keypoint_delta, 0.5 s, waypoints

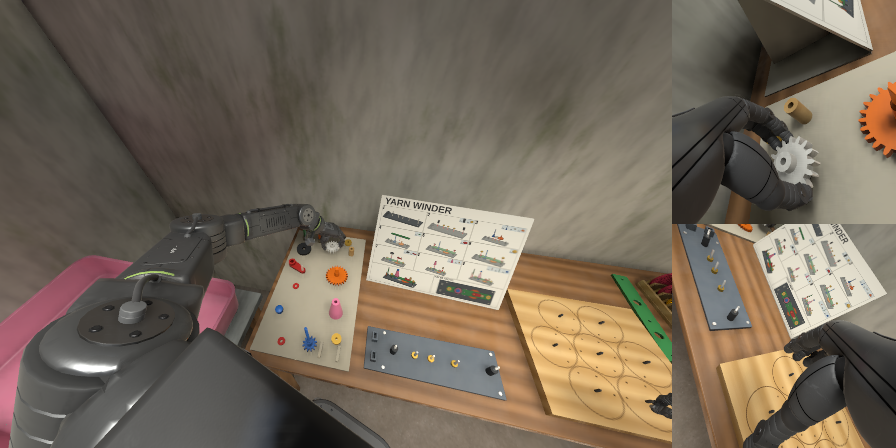R 572 491 -4, 0 100 0, -43 0 90, 81, tips 13 -10 103, 18 89 104, 3 90 105, -11 90 102, -24 88 86. L -13 650 518, -1 100 1, -95 0 -30, 43, tips 13 -11 105, 21 -65 105, 5 -69 106, -8 -35 48, -18 -35 43. Base. Camera 700, 0 72 70, 100 0 0

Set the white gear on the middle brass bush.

R500500500t500500500i500500500m500500500r500500500l500500500 L620457338517501501488501493t500485498i499505499m500509499r500500500l500500500 B500500500
